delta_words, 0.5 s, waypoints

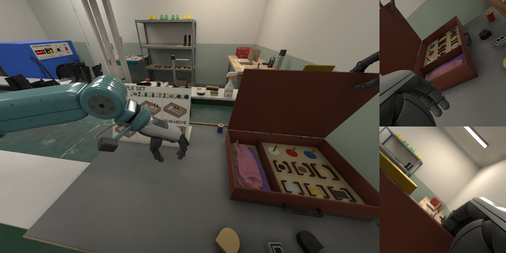R 521 125 399, 8 83 55, 12 -55 83, 26, tips 15 26 124, 21 68 125, 4 67 125. L -57 298 247, 0 100 0, -96 0 -28, 39, tips 15 -20 124, 21 -74 125, 4 -74 125. Base. Head 0 37. Camera 489, 0 60 80, 100 0 0

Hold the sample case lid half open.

R left 2 down 2 near 13 tipaway 1 close 1t500500500i500500500m500500500 Lt500500500i499500500m500500500 E500500
